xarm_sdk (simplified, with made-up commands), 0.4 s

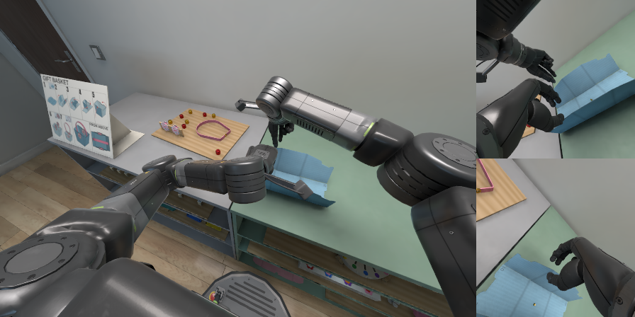R 560 71 127, -8 -18 -98, 100 -1 -8, 23, tips 15 28 124, 24 66 125, 7 65 125, -10 40 66, -21 39 60. L 413 71 127, 31 0 -95, -95 0 -31, 22, tips 15 -28 124, 23 -66 126, 6 -65 125, -10 -40 66, -21 -39 60. Base. Head 22 44. Camera 95 32 509, 63 27 -73, 37 -93 -2
right.set_servo_cartesian([559.8, 71.1, 126.7, -175.1, 10.1, 90.5])
right.set_gripper_position(201)
right.move_thumb(15.2, 27.8, 124.2)
right.move_index(23.6, 65.6, 125.4)
right.move_middle(6.7, 65.4, 125.4)
right.move_ring(-9.8, 40.5, 65.6)
right.move_little(-21.1, 38.7, 59.6)
left.set_servo_cartesian([412.8, 71.2, 126.8, -162.1, -0.1, -90.0])
left.set_gripper_position(194)
left.move_thumb(14.6, -28.5, 124.2)
left.move_index(23.4, -65.6, 125.6)
left.move_middle(6.0, -65.2, 125.0)
left.move_ring(-9.6, -39.8, 65.9)
left.move_little(-21.4, -39.0, 59.6)
base.move(0.0, 0.0, 0.0)
head.move(21.7, 43.8)

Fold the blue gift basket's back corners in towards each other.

right.set_servo_cartesian([560.7, 69.2, 126.4, -175.0, 10.1, 90.5])
right.set_gripper_position(207)
right.move_thumb(15.1, 27.1, 124.2)
right.move_index(22.9, 66.0, 125.5)
right.move_middle(6.7, 65.8, 125.1)
right.move_ring(-9.9, 40.6, 65.5)
right.move_little(-20.9, 39.0, 59.7)
left.set_servo_cartesian([413.9, 69.5, 127.8, -162.1, 0.0, -90.0])
left.set_gripper_position(193)
left.move_thumb(14.6, -28.6, 124.2)
left.move_index(23.1, -64.9, 125.1)
left.move_middle(6.0, -65.3, 125.0)
left.move_ring(-9.6, -39.8, 66.0)
left.move_little(-21.0, -39.0, 59.5)
base.move(0.0, -0.1, 0.0)
